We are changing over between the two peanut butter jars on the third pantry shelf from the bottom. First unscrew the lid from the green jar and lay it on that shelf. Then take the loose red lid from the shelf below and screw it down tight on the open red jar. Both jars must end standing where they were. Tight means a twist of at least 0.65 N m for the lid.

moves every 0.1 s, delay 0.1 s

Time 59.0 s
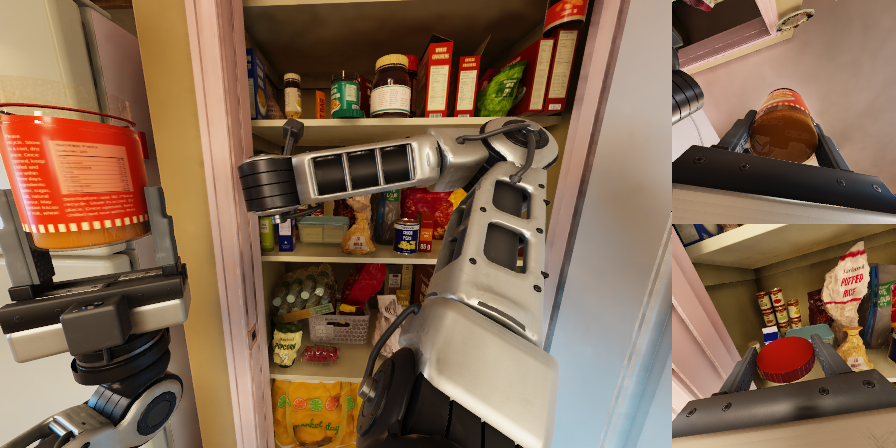C512 R477509364492507599600500508073e553499320 L449506293500400500411500454073e427558225

R483463464500488500500e500498497
R484463465501487500500e499497498
R484464465501487500500e498494494
R484465463500487500500e494494498
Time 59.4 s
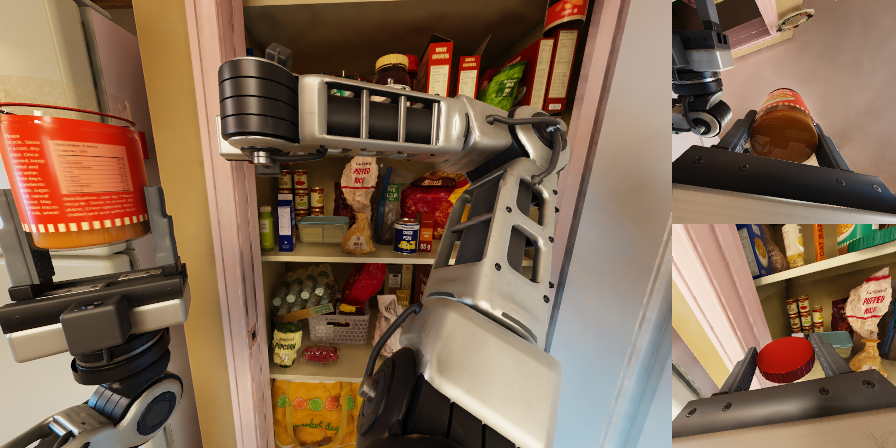C512 R470493348473507596596499527073e553497317 L449506293500400500411500454073e427558225

R483472463500486500500e494496500
R483480464500484501500e498496498
R483488462500483501500e500498498
R483494461500482500500
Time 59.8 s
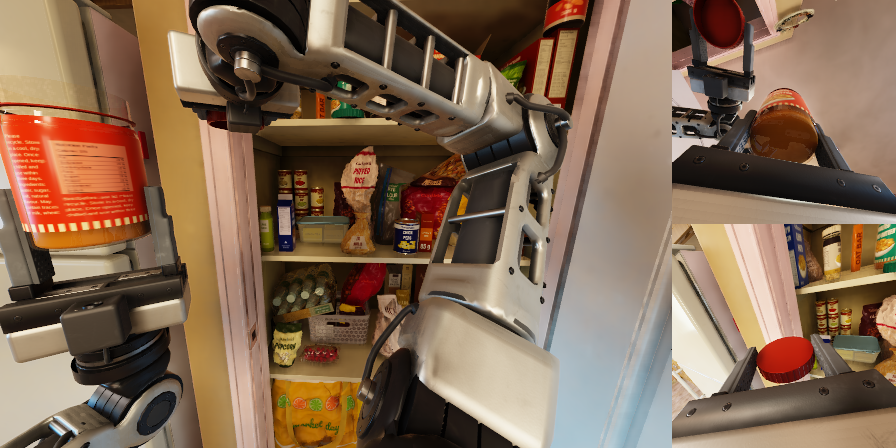C512 R463482332453507588588500548073e552495316 L449506293500400500411500454073e427558225

R482497461500481500500
R482497461500480500500
R483498461500480500500
R483498461500481500500
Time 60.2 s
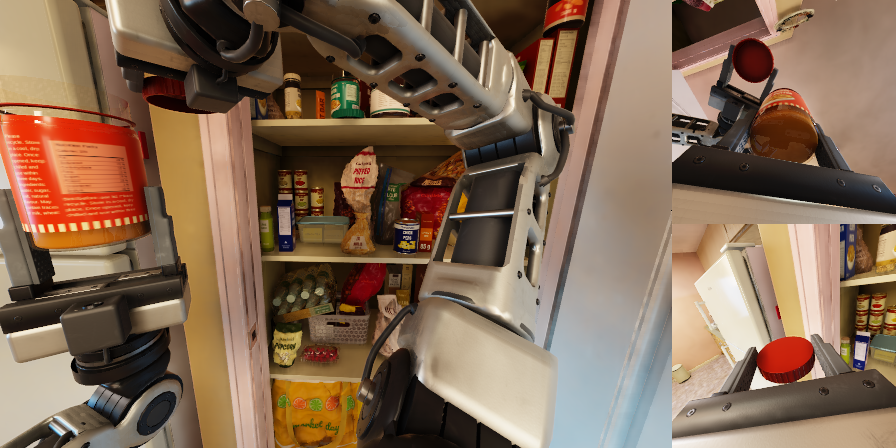C512 R455480315430507571571500570073e551495315 L449506293500400500411500454073e427558225

R484497460500481500500 L500496500
R485497462500482500500 L500493499
R489498470500486500500 L500489499
R492499479500490500500 L500488500
